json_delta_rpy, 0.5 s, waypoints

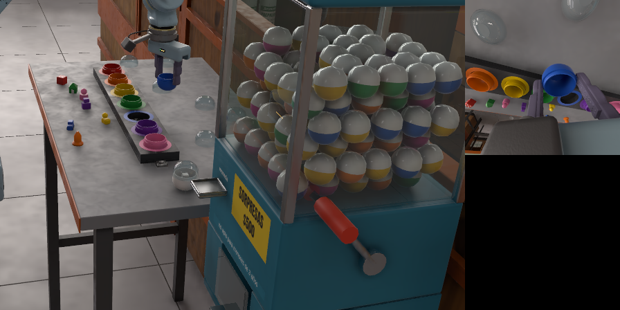R 578 208 85, 0 0 -100, 50 -87 0, 48. Base. Camera 111 -1442 703, 34 83 -43, 94 -34 8

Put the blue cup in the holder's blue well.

{"arm": {"position": {"x": -84.5, "y": -76.3, "z": -10.3}, "rotation": {"roll": -0.2, "pitch": 0.3, "yaw": 0.0}, "grip": 0.64}}
